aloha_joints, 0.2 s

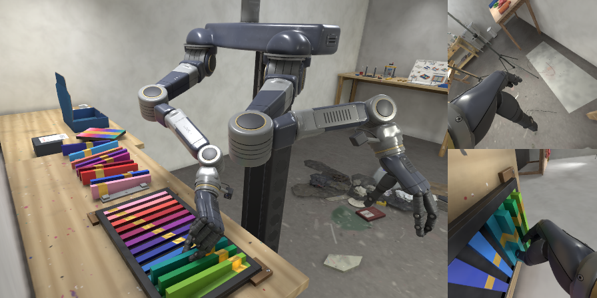R joints -28 69 -101 58 13 -41 25, 461 306 900, 73 1 -68, 0 100 2, 3, tips 15 34 124, 16 60 126, 7 45 63, -10 43 56, -22 42 51. L joints 32 73 92 121 -42 -84 -64, 90 571 999, 4 -4 -100, -4 -100 4, 96, tips 15 12 123, 21 -106 124, 4 -106 125, -13 -107 122, -28 -104 102. Torso joints 636. Base. Camera 730 743 1371, -59 -71 -38, -78 62 3
[0.559, 1.268, 1.607, 2.116, -0.733, -1.461, -1.110, 1.00, 0.015, 0.012, 0.123, 0.021, -0.106, 0.124, 0.004, -0.106, 0.125, -0.013, -0.107, 0.122, -0.028, -0.104, 0.102, -0.493, 1.201, -1.770, 1.005, 0.226, -0.718, 0.431, 0.03, 0.015, 0.034, 0.124, 0.016, 0.060, 0.126, 0.007, 0.045, 0.063, -0.010, 0.043, 0.056, -0.022, 0.042, 0.051, 0.636, 0.000, 0.000, 0.000]

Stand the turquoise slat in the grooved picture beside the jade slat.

[0.559, 1.268, 1.607, 2.117, -0.732, -1.461, -1.110, 1.00, 0.015, 0.012, 0.123, 0.021, -0.106, 0.124, 0.004, -0.106, 0.125, -0.013, -0.107, 0.122, -0.028, -0.104, 0.102, -0.486, 1.207, -1.769, 1.020, 0.233, -0.728, 0.425, 0.06, 0.015, 0.032, 0.124, 0.016, 0.062, 0.126, 0.007, 0.045, 0.063, -0.010, 0.042, 0.056, -0.021, 0.041, 0.051, 0.636, 0.000, 0.000, 0.000]
